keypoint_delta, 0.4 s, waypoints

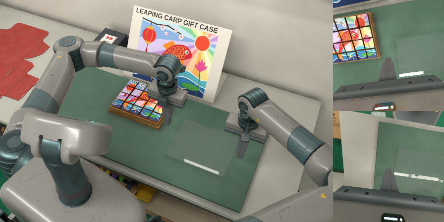R 243 1047 720, 0 100 0, -90 0 43, 0. L -5 1034 856, 0 100 1, 90 1 -43, 0. Base. Camera 1921, -1 75 66, 100 1 0

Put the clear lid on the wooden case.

R500500499500500502500500502 L508512480504500494496500498 B500500500
